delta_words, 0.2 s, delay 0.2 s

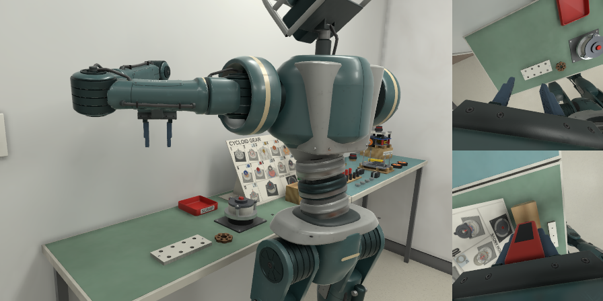R 398 345 1454, 0 100 -1, 68 -1 -73, 42. L -200 178 966, 0 100 0, 99 0 16, 52. Base. Camera 503, 0 20 98, 100 -2 0

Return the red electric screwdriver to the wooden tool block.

R left 1 up 1 near 1 tipaway 0 open 18 L right 0
